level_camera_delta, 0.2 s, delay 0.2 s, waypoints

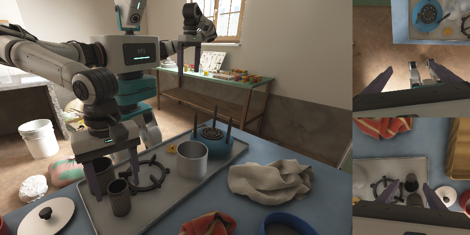R -148 335 301, 0 100 0, -86 0 -51, 80. L 64 144 846, 0 100 0, -63 0 -78, 128. Camera 422, 0 43 90, 100 0 0

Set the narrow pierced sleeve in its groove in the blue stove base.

R500514500500498500460 L499500500500499500500
